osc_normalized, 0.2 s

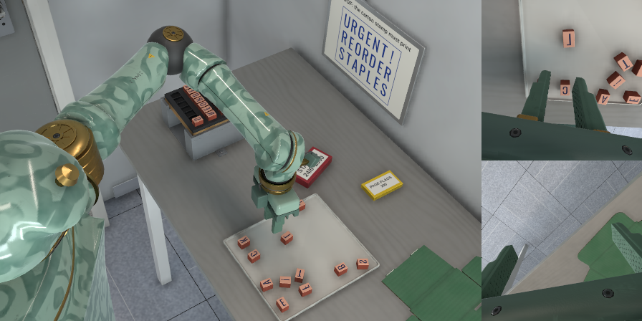R 468 -227 262, 0 0 -100, 0 100 0, 110. L 420 330 93, -1 -1 -100, 40 -92 0, 27. Base. Camera 365 -373 1066, -1 66 -75, 100 2 0

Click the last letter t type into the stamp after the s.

[0.000, 0.000, 0.000, 0.000, 0.000, 0.000, -1.00, 0.164, -0.252, -0.076, -0.002, -0.002, -0.471, 0.51, 0.000, 0.000, 0.000]
